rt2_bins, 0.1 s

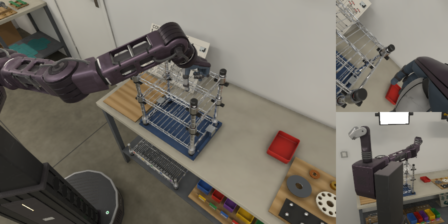R -75 -727 473, -14 0 -99, 59 -80 -9, 35, tips 13 7 104, 12 72 105, 5 37 62, -8 34 56, -18 32 50. Base. Camera -558 -578 934, 64 -8 -76, -19 -98 -6

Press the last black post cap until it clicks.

0 127 131 133 128 123 131 145 128 128 128 128 128 128 128 128 128 128 128 128 128 128 128 128 128 128
